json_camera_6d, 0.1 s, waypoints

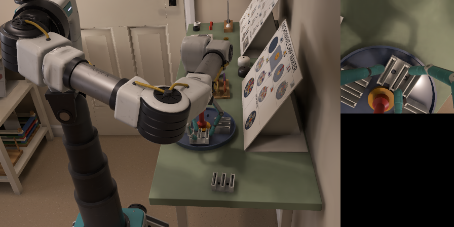R 98 61 1262, 9 82 57, -98 -1 17, 45, tips 0 -31 199, 23 15 199, -23 15 199. Base. Camera 1680, -9 -82 -57
{"arm": {"position": [0.098, 0.061, 1.262], "rotation": [-0.146, 0.577, -0.804, -0.985, -0.007, 0.173], "gripper": 0.045, "thumb": [0.000, -0.031, 0.199], "index": [0.023, 0.015, 0.199], "middle": [-0.023, 0.015, 0.199]}, "base": [0.000, 0.000, 0.000]}

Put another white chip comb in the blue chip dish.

{"arm": {"position": [0.099, 0.067, 1.265], "rotation": [-0.146, 0.576, -0.804, -0.985, -0.007, 0.174], "gripper": 0.028, "thumb": [0.000, -0.026, 0.199], "index": [0.020, 0.012, 0.198], "middle": [-0.020, 0.012, 0.198]}, "base": [0.000, 0.000, 0.000]}
